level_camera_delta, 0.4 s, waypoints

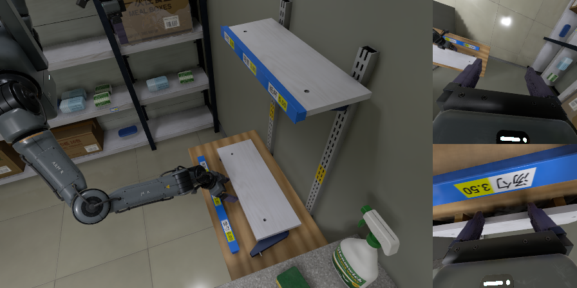R -16 916 601, 58 79 19, -31 0 95, 94. L -387 371 943, 0 100 0, -44 0 90, 94. Base. Camera 954, -6 72 69, 100 8 0

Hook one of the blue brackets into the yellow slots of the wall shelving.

R523498508 L500500500 B500500500
